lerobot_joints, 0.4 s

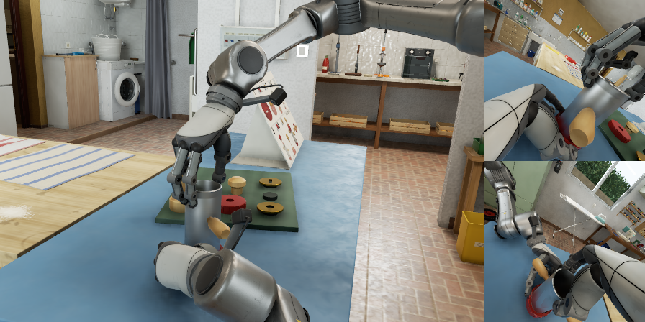R joints 86 65 -101 100 -63 28 149, 589 -138 131, 1 0 -100, 43 90 1, 53, tips 13 17 134, 26 86 135, 7 86 135, -11 46 60. L joints 30 24 -61 97 1 -24 117, 591 -122 26, -2 -92 -39, -100 1 4, 45, tips 12 -8 134, 17 -90 136, 7 -48 67, -11 -47 60. Torso joints 779. Base. Camera 394 512 381, 19 -94 -27, -98 -21 4
{"right_j1.pos": 86.4, "right_j2.pos": 65.1, "right_j3.pos": -101.3, "right_j4.pos": 99.7, "right_j5.pos": -63.5, "right_j6.pos": 28.5, "right_j7.pos": 149.3, "right_grip.pos": 51, "right_thumb_x.pos": 13.1, "right_thumb_y.pos": 17.0, "right_thumb_z.pos": 133.7, "right_index_x.pos": 25.9, "right_index_y.pos": 86.0, "right_index_z.pos": 135.5, "right_middle_x.pos": 7.2, "right_middle_y.pos": 85.7, "right_middle_z.pos": 135.2, "right_ring_x.pos": -10.9, "right_ring_y.pos": 46.4, "right_ring_z.pos": 59.8, "left_j1.pos": 30.2, "left_j2.pos": 23.6, "left_j3.pos": -61.3, "left_j4.pos": 97.3, "left_j5.pos": 0.8, "left_j6.pos": -23.9, "left_j7.pos": 116.7, "left_grip.pos": 44, "left_thumb_x.pos": 11.6, "left_thumb_y.pos": -7.7, "left_thumb_z.pos": 133.9, "left_index_x.pos": 16.7, "left_index_y.pos": -90.3, "left_index_z.pos": 135.7, "left_middle_x.pos": 6.7, "left_middle_y.pos": -48.4, "left_middle_z.pos": 67.4, "left_ring_x.pos": -10.9, "left_ring_y.pos": -47.0, "left_ring_z.pos": 60.1, "t1.pos": 779.1, "forward.pos": 0.0, "left.pos": 0.0, "turn_left.pos": 0.0}

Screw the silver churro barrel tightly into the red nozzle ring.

{"right_j1.pos": 86.4, "right_j2.pos": 65.1, "right_j3.pos": -101.2, "right_j4.pos": 99.6, "right_j5.pos": -63.3, "right_j6.pos": 28.5, "right_j7.pos": 149.3, "right_grip.pos": 54, "right_thumb_x.pos": 13.0, "right_thumb_y.pos": 15.1, "right_thumb_z.pos": 133.8, "right_index_x.pos": 26.2, "right_index_y.pos": 88.1, "right_index_z.pos": 135.7, "right_middle_x.pos": 7.2, "right_middle_y.pos": 86.6, "right_middle_z.pos": 134.9, "right_ring_x.pos": -10.8, "right_ring_y.pos": 46.2, "right_ring_z.pos": 60.2, "left_j1.pos": 30.1, "left_j2.pos": 23.5, "left_j3.pos": -61.2, "left_j4.pos": 97.3, "left_j5.pos": 0.6, "left_j6.pos": -24.0, "left_j7.pos": 116.8, "left_grip.pos": 30, "left_thumb_x.pos": 13.6, "left_thumb_y.pos": -31.7, "left_thumb_z.pos": 132.0, "left_index_x.pos": 17.6, "left_index_y.pos": -68.2, "left_index_z.pos": 132.6, "left_middle_x.pos": 6.7, "left_middle_y.pos": -48.3, "left_middle_z.pos": 67.7, "left_ring_x.pos": -10.9, "left_ring_y.pos": -46.4, "left_ring_z.pos": 60.2, "t1.pos": 779.1, "forward.pos": 0.1, "left.pos": 0.0, "turn_left.pos": 0.0}
